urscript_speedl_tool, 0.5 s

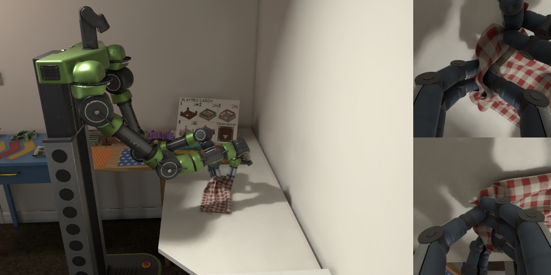R 112 835 1503, -20 97 14, -14 11 -98, 0, tips 0 -5 143, 12 6 146, -12 5 146. L 46 844 1502, 15 98 12, 44 4 -90, 0, tips 0 5 141, 12 -7 144, -12 -6 144. Base. Camera 914, 0 38 92, 100 0 0

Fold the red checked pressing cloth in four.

speedl(in_tool([-0.009, 0.064, -0.023, 0.18, 0.00, -0.01]), a=5) # right
rq_move(255) # right
set_thumb([0.000, 0.000, 0.000]) # right
set_index([0.000, 0.000, 0.000]) # right
set_middle([0.000, 0.000, 0.000]) # right
speedl(in_tool([-0.026, 0.039, -0.023, 0.08, 0.05, -0.02]), a=5) # left
rq_move(255) # left
set_thumb([0.000, 0.000, 0.000]) # left
set_index([0.000, 0.000, 0.000]) # left
set_middle([0.000, 0.000, 0.000]) # left
set_base([0.000, 0.000, 0.000])
